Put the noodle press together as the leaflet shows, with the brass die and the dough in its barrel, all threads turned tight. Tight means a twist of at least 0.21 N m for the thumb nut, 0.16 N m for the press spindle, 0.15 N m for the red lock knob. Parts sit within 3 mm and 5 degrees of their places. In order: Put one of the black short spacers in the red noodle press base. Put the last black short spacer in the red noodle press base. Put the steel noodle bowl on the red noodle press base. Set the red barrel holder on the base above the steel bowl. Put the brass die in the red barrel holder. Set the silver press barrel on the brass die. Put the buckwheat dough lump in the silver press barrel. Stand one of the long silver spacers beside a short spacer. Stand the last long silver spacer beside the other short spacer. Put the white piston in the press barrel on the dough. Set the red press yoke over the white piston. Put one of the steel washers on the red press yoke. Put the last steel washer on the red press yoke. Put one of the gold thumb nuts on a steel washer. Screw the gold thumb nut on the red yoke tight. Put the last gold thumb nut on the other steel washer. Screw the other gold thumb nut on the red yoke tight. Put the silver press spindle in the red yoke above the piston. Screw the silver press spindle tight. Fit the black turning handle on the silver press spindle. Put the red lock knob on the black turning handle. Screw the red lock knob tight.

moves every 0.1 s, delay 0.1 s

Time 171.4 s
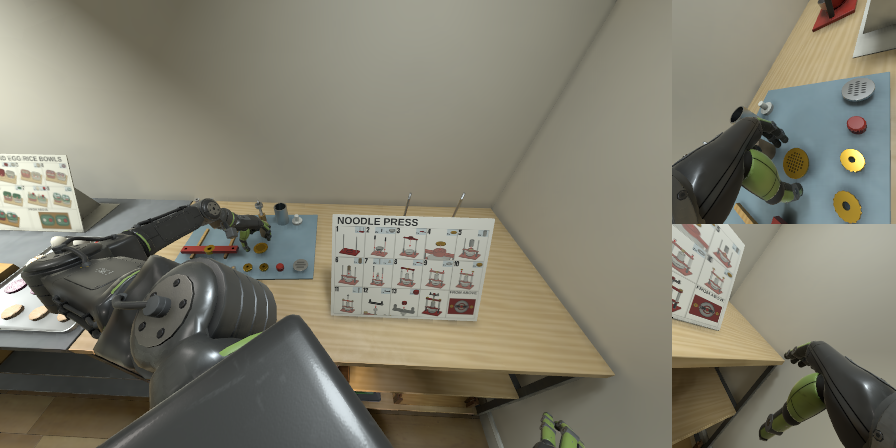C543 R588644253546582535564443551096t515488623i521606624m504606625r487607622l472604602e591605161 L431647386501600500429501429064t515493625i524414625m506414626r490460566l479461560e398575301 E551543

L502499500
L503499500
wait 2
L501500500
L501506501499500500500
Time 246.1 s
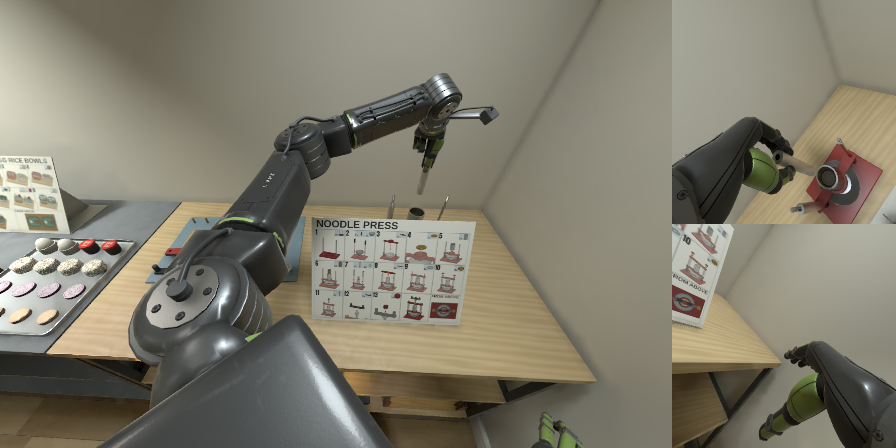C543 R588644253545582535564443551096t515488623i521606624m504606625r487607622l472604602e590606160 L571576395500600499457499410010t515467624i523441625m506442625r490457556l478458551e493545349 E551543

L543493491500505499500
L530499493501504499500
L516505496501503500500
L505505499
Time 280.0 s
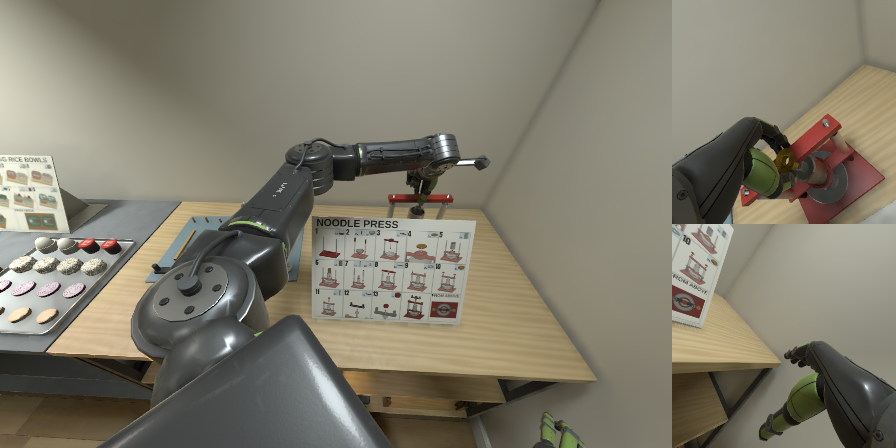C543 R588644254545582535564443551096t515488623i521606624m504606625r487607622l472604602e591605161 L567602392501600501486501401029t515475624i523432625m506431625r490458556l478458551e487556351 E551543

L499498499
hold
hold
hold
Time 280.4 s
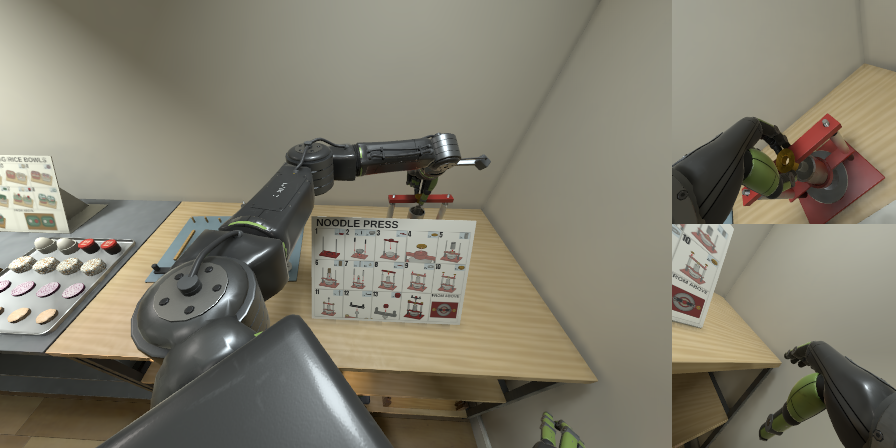C543 R588644253545582535564443551096t515488623i521606624m504606625r487607622l472604602e590605160 L566602392500600500485500401029t515475624i523431625m506431625r490458556l478458551e487555351 E551543

hold
hold
hold
L499499499
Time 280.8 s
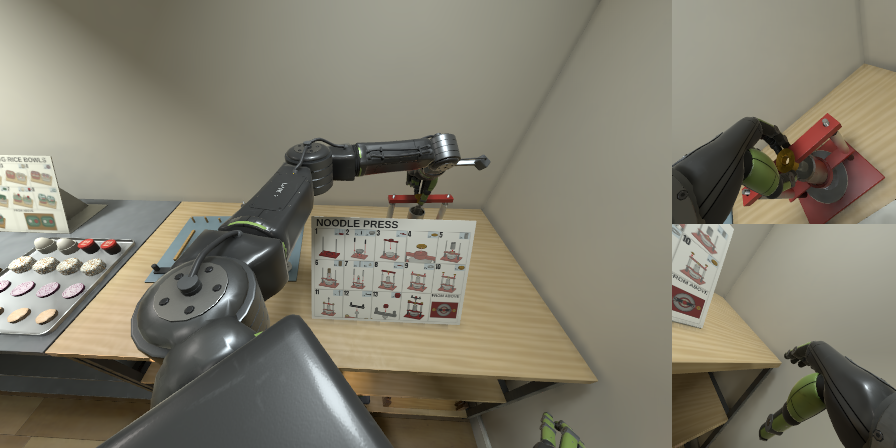C543 R588644253545582535564443551096t515488623i521606624m504606625r487607622l472604602e590605160 L566602392500600500485500401029t515475624i523431625m506431625r490458556l478458551e487555351 E551543

hold
L499499497
L500499497
L501499498t502474492i498516496r500499500
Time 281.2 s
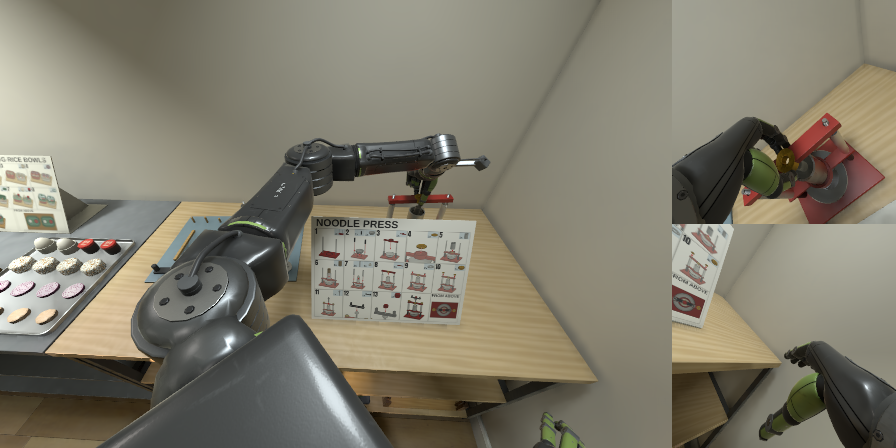C543 R588644253545582535564443551096t515488623i521606624m504606625r487607622l472604602e590605160 L566602392500600500486500401029t515475624i524431625m506431625r490458556l478458551e487556351 E551543

L501499499
hold
L499499500
L498499499
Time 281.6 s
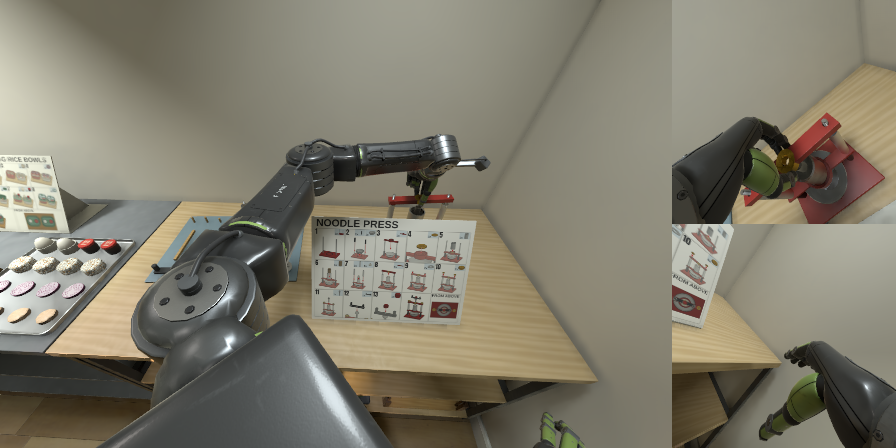C543 R588644253545582535564443551096t515488623i521606624m504606625r487607622l472604602e590605160 L567603392500600500485500401029t515476624i524432625m506431625r490457556l478458551e487556351 E551543

L497499498
L498499497
L500499497
L501500497
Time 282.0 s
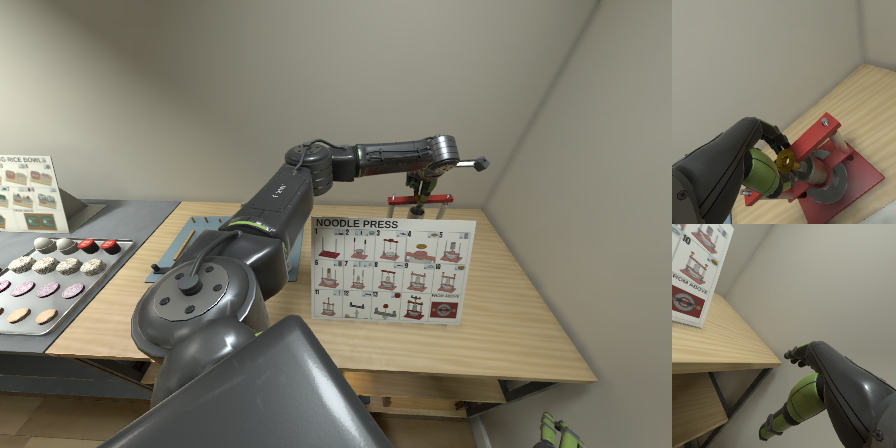C543 R588644253545582535564443551096t515488623i521606624m504606625r487607622l472604602e590605160 L566603392500600501486501401029t515475624i524432626m506431625r490457556l478458551e487556351 E551543

L501500498
L500499499
L499500500
L499501499
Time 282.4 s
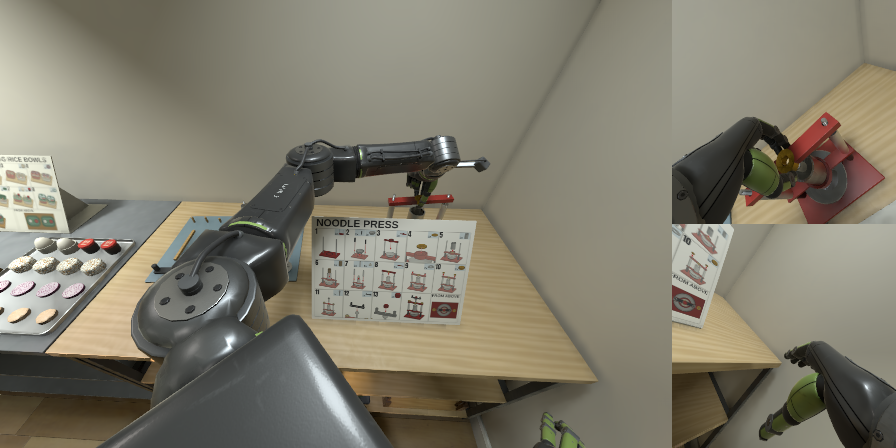C543 R588644253545582535564443551096t515488623i521606624m504606625r487607622l472604602e590605160 L567603392500600500485500401029t515476624i524432625m506431625r490457556l478458551e487556351 E551543

L499503498
L499505498
L499506498
L499506498499500501500
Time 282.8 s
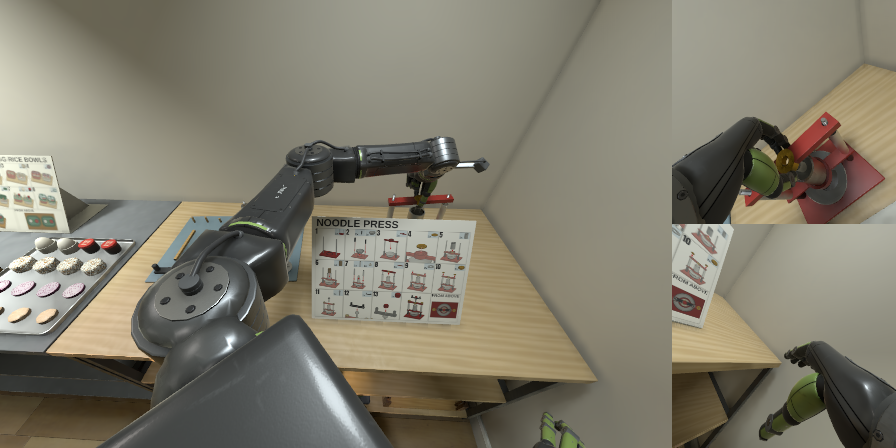C543 R588644253545582535564443551096t515488623i521606624m504606625r487607622l472604602e591605161 L567604392501600501486501401029t515476624i524432625m506431625r490457556l478458551e488557351 E551543

L500499500500500500500
L499498499500500501500
hold
hold
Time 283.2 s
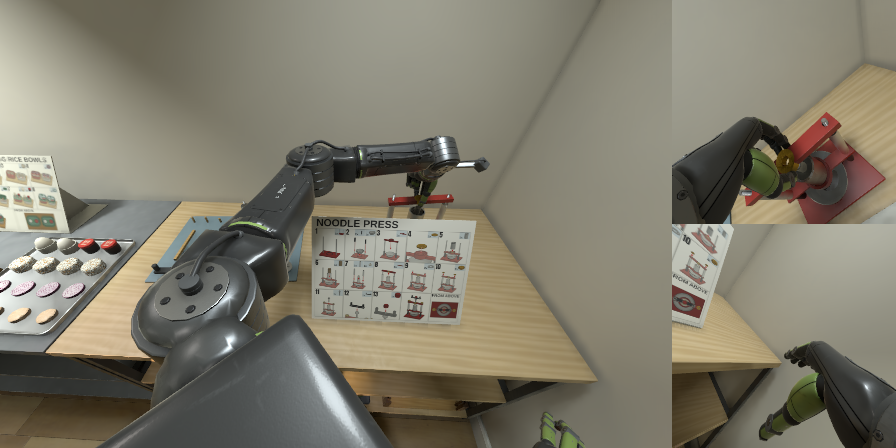C543 R588644253545582535564443551096t515488623i521606624m504606625r487607622l472604602e590605161 L567603392500600501486501401029t515476624i524432625m506431625r490457556l478458551e488556351 E551543

hold
hold
L499499498499500501500
L499498498499500502500
L500497498500500502500
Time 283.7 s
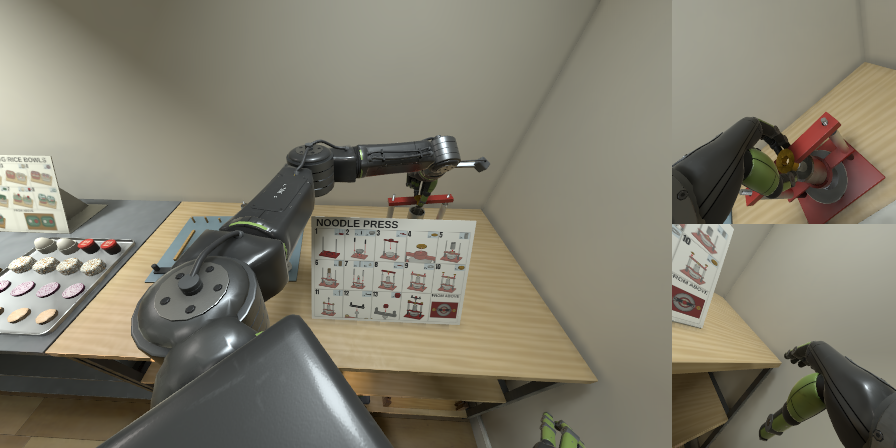C543 R588644253545582535564443551096t515488623i521606624m504606625r487607622l472604602e590605160 L566603392499600500486500401029t515476624i524432626m506431625r490457556l478458551e488556350 E551543

L500496498500500502500
L500496498500500502500
L500496498500500502500
L500495498500500502500
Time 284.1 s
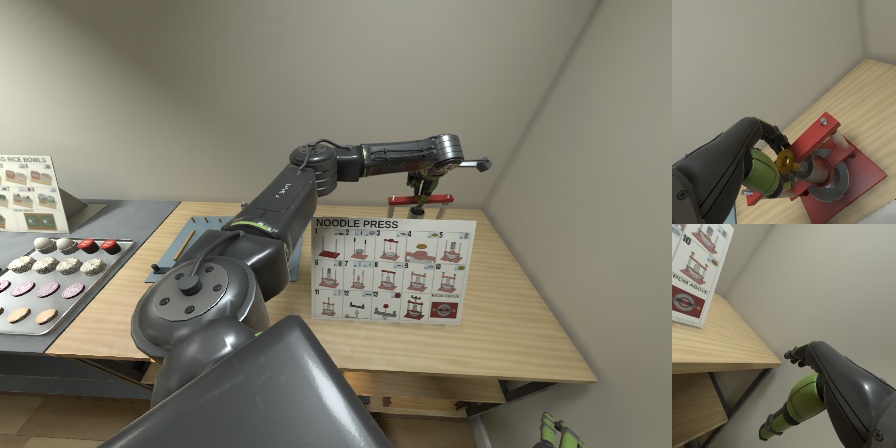C543 R588644253545582535564443551096t515488623i521606624m504606625r487607622l472604602e590605160 L566603392496600500486499401029t515476624i524432626m506431625r490457556l478458551e490556350 E551543

L500495498500501502500
L500494498500501502500
L500493498500500502500
L500494498
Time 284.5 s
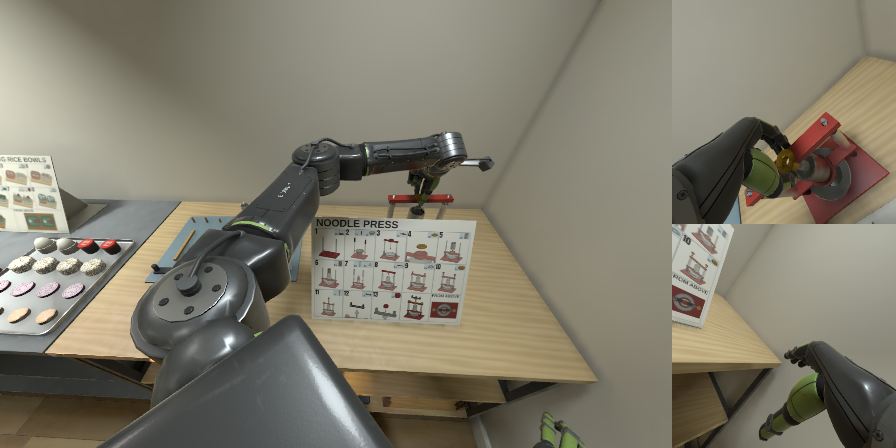C543 R588644253545582535564443551096t515488623i521606624m504606625r487607622l472604602e590605160 L567601392493600500486499401029t515476624i524432626m506431625r490457556l478458551e491555350 E551543

hold
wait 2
L499496499500500499500
L499497499
L499499498501500499500
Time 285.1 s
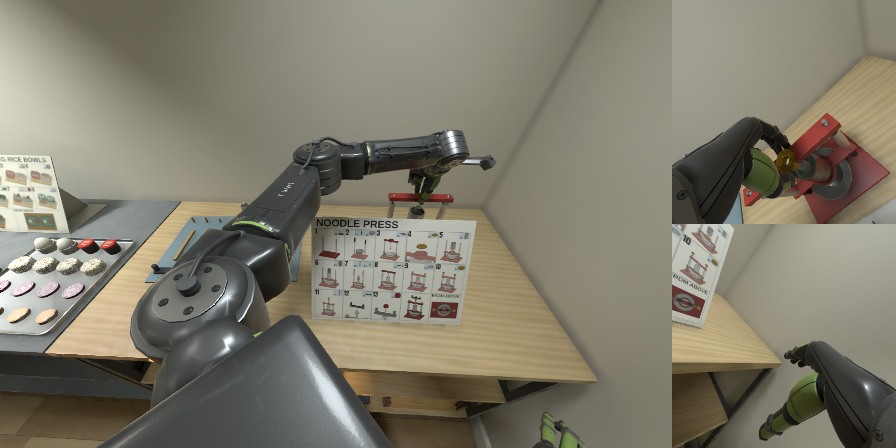C543 R588644253545582535564443551096t515488623i521606624m504606625r487607622l472604602e590605160 L566601392493600500486499401029t515476624i524432626m506431625r490457556l478458551e491554350 E551543

L499501498
L500501499
L501500500
L500499500
